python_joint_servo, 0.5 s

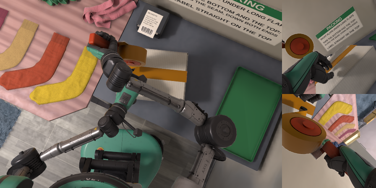R joints 67 30 -65 109 38 -65 -82, 568 6 391, 99 1 -17, -13 69 -72, 0, tips 37 73 98, 16 37 86, 5 30 77, -8 25 74, -19 25 79. L joints 14 15 -58 111 -25 -53 52, 417 -103 168, 43 -23 -87, -81 32 -49, 12, tips 15 -33 125, 21 -60 125, 4 -60 125, -13 -61 122, -27 -63 109. Torso joints 386. Base. Camera 269 -131 1199, 12 2 -99, 8 -100 -1
right.servo_j([1.177, 0.530, -1.130, 1.900, 0.661, -1.141, -1.422])
right.gripper.move(0.000)
right.move_thumb(0.037, 0.073, 0.098)
right.move_index(0.016, 0.037, 0.086)
right.move_middle(0.005, 0.030, 0.077)
right.move_ring(-0.008, 0.025, 0.074)
right.move_little(-0.019, 0.025, 0.079)
left.servo_j([0.243, 0.265, -1.018, 1.939, -0.444, -0.928, 0.901])
left.gripper.move(0.012)
left.move_thumb(0.015, -0.033, 0.125)
left.move_index(0.021, -0.060, 0.125)
left.move_middle(0.004, -0.060, 0.125)
left.move_ring(-0.013, -0.061, 0.122)
left.move_little(-0.027, -0.063, 0.109)
torso.move(0.386)
base.move(0.000, 0.000, 0.000)

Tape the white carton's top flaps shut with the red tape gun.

right.servo_j([1.042, 0.906, -0.956, 2.046, 0.850, -0.896, -1.461])
right.move_thumb(0.031, 0.085, 0.086)
right.move_index(0.014, 0.037, 0.083)
right.move_middle(0.005, 0.031, 0.074)
right.move_ring(-0.008, 0.026, 0.070)
right.move_little(-0.017, 0.024, 0.077)
left.servo_j([0.242, 0.267, -1.018, 1.940, -0.445, -0.928, 0.902])
left.move_thumb(0.015, -0.033, 0.124)
left.move_middle(0.003, -0.061, 0.126)
